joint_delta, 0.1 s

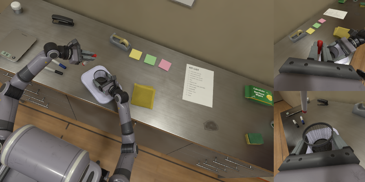R joints 47 4 -31 80 -124 54 -26, 602 47 76, 49 80 -35, 85 -53 -1, 79. L joints 77 29 -45 78 -100 65 -27, 631 111 224, 55 -67 -50, -83 -52 -21, 17. Torso joints 351. Camera 87 -186 1089, 46 0 -89, 32 -93 16

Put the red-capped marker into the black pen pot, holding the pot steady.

R500500500499499500500495 L444473529574443385644493
